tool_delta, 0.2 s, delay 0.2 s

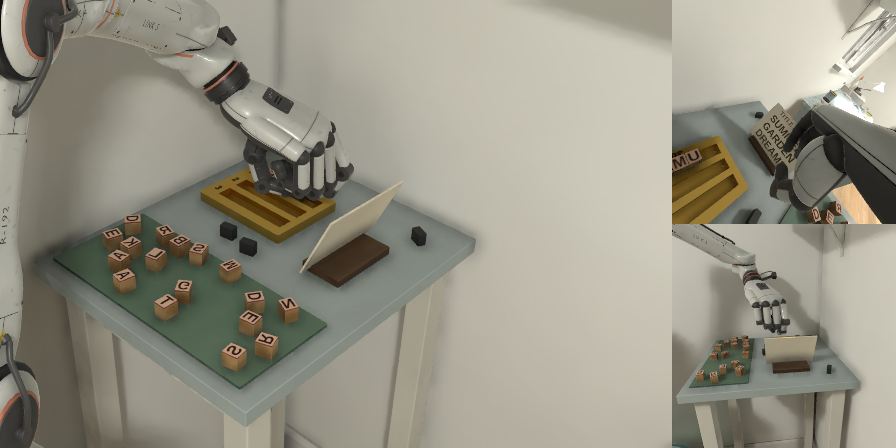R -11 668 1060, 10 99 2, 97 -10 -22, 11, tips 24 44 155, 25 90 156, 9 62 105, -14 57 93, -30 55 84. Camera 769, 3 55 83, 100 -6 0

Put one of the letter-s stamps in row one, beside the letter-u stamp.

R481473502499492552499t500500500i500500500m500500500r500500500l500500500
